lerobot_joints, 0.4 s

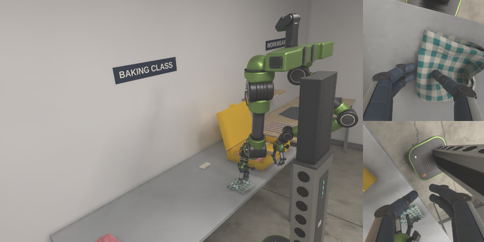R joints -20 -52 126 -15 -44 -129, 171 -172 139, -9 25 -96, -94 30 17, 22, tips 0 -20 145, 12 20 146, -12 19 147. L joints -47 6 65 -22 -104 -34, 336 6 20, 0 0 -100, -15 99 0, 32, tips 0 25 146, 12 -24 147, -12 -24 146. Torso joints 817. Base. Camera -563 1288 1040, 72 -61 -32, -67 -74 -10
{"right_j1.pos": -19.6, "right_j2.pos": -51.8, "right_j3.pos": 125.7, "right_j4.pos": -15.4, "right_j5.pos": -44.3, "right_j6.pos": -129.0, "right_grip.pos": 17, "right_thumb_x.pos": 0.0, "right_thumb_y.pos": -20.0, "right_thumb_z.pos": 145.4, "right_index_x.pos": 11.5, "right_index_y.pos": 19.5, "right_index_z.pos": 146.5, "right_middle_x.pos": -11.5, "right_middle_y.pos": 18.7, "right_middle_z.pos": 146.8, "left_j1.pos": -46.9, "left_j2.pos": 6.0, "left_j3.pos": 65.1, "left_j4.pos": -22.2, "left_j5.pos": -104.4, "left_j6.pos": -33.8, "left_grip.pos": 25, "left_thumb_x.pos": 0.0, "left_thumb_y.pos": 24.9, "left_thumb_z.pos": 145.6, "left_index_x.pos": 11.5, "left_index_y.pos": -23.9, "left_index_z.pos": 146.6, "left_middle_x.pos": -11.5, "left_middle_y.pos": -23.9, "left_middle_z.pos": 146.4, "t1.pos": 817.3, "forward.pos": 0.0, "left.pos": 0.0, "turn_left.pos": 0.0}

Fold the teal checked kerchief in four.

{"right_j1.pos": -19.5, "right_j2.pos": -51.8, "right_j3.pos": 125.7, "right_j4.pos": -15.3, "right_j5.pos": -44.2, "right_j6.pos": -129.1, "right_grip.pos": 18, "right_thumb_x.pos": 0.0, "right_thumb_y.pos": -20.0, "right_thumb_z.pos": 145.5, "right_index_x.pos": 11.5, "right_index_y.pos": 19.6, "right_index_z.pos": 146.5, "right_middle_x.pos": -11.5, "right_middle_y.pos": 18.5, "right_middle_z.pos": 146.8, "left_j1.pos": -46.5, "left_j2.pos": 5.7, "left_j3.pos": 65.4, "left_j4.pos": -22.4, "left_j5.pos": -104.2, "left_j6.pos": -34.1, "left_grip.pos": 14, "left_thumb_x.pos": 0.0, "left_thumb_y.pos": 16.6, "left_thumb_z.pos": 145.6, "left_index_x.pos": 11.5, "left_index_y.pos": -15.9, "left_index_z.pos": 146.6, "left_middle_x.pos": -11.5, "left_middle_y.pos": -15.9, "left_middle_z.pos": 146.5, "t1.pos": 817.3, "forward.pos": 0.0, "left.pos": -0.2, "turn_left.pos": 0.0}
